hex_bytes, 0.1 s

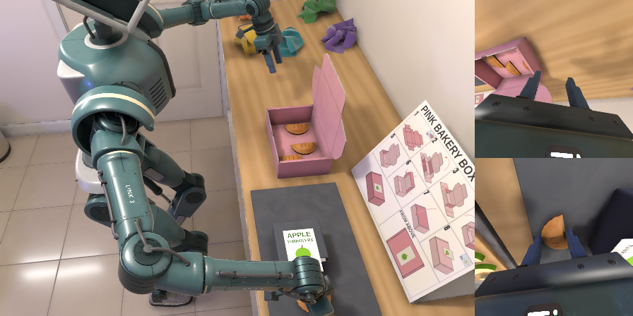R 162 890 337, 24 96 12, -33 -4 94, 45. L 108 737 1081, 30 94 -14, 42 0 91, 50. Base. Camera 917, -2 74 67, 100 3 0

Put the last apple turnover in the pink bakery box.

7D97FA76A8008008009C98008008008008008008BA800800800
